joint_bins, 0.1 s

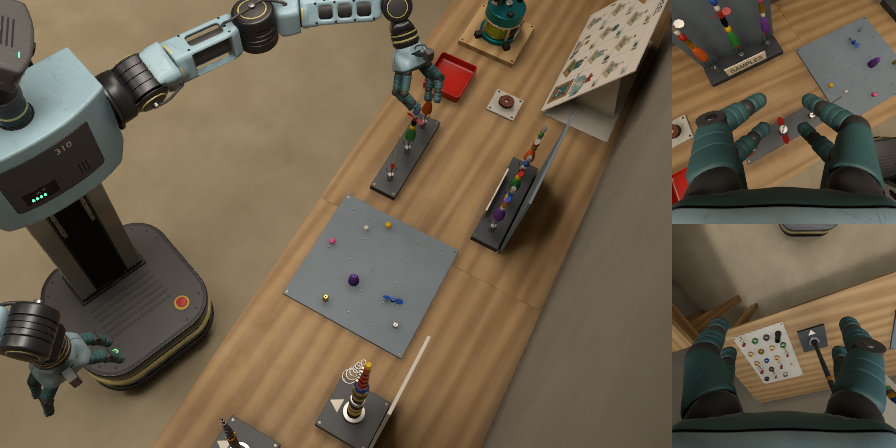R joints 129 33 -111 81 -59 97 134, 500 -172 1132, 0 0 -100, 0 100 0, 112, tips 19 -66 131, 19 66 131, -19 66 131, -19 -66 131. L joints -21 91 28 38 122 -76 25, 413 740 1024, 66 -12 -74, -18 -98 0, 36, tips 19 26 131, 19 -26 131, -19 -24 131, -19 24 131. Torso joints 665. Base. Camera 966 -86 2239, -32 34 -88, 66 75 5

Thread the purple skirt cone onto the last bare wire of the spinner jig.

128 128 128 128 128 128 128 255 128 128 128 128 128 128 128 128 128 128 128 128 128 128 128 128 128 128 128 80 128 127 128 128 128 128 128 128 128 128 128 128 128 128 128 128
